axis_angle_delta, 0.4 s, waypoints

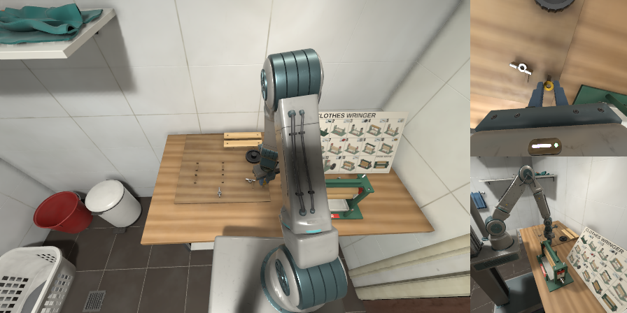R 443 29 825, 0 0 -100, 36 -93 0, 20. Base. Camera 0 152 1567, 62 1 -79, 2 -100 0

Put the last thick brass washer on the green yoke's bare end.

position: 0.1 -5.0 7.0; rotation: 0.58 -0.30 0.76 0.3; gripper: 0.0
base: 0.0 0.0 0.0
